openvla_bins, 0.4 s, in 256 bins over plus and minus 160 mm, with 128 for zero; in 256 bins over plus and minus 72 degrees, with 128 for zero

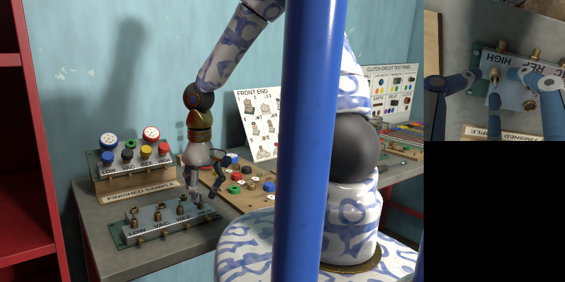R -29 139 782, 1 96 28, -97 7 -22, 38, tips 0 -27 147, 24 13 146, -23 14 147. Base. Camera 407, -1 -96 -29

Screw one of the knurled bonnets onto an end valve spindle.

131 105 132 128 118 125 70 128 128 128 128 128 128 128 128 128 128 128 128
